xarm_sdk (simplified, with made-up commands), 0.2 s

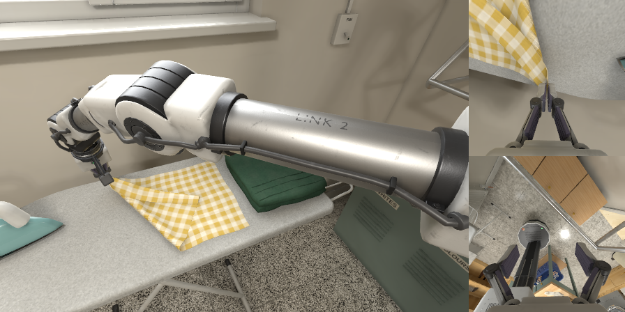R 564 -247 1330, 0 0 -100, 0 -100 0, 96. L 217 940 956, 21 17 -96, -84 53 -9, 2. Camera -124 451 1461, 72 24 -64, 35 -94 4
right.set_servo_cartesian([564.0, -247.3, 1330.1, 180.0, 0.1, 0.0])
right.set_gripper_position(850)
left.set_servo_cartesian([216.7, 940.5, 956.3, -174.4, 14.8, -120.8])
left.set_gripper_position(19)

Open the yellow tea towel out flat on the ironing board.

right.set_servo_cartesian([563.6, -246.9, 1330.2, 180.0, 0.1, 0.0])
left.set_servo_cartesian([197.6, 960.8, 940.2, -175.9, 21.9, -123.0])
left.set_gripper_position(1)
